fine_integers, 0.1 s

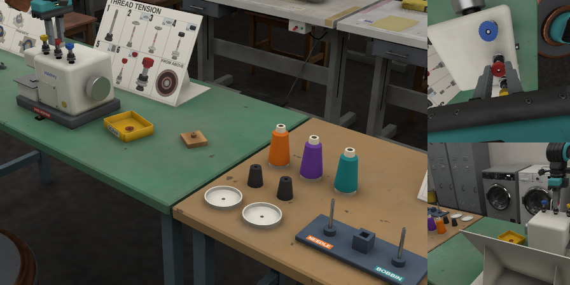R 454 -208 249, 0 0 -100, -96 29 0, 22. Camera -930 -1293 819, 81 34 -47, 39 -92 0
45431,-20792,24883,18699,-25227,-7,2242

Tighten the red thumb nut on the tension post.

45433,-20836,24883,11012,-29402,-18,0
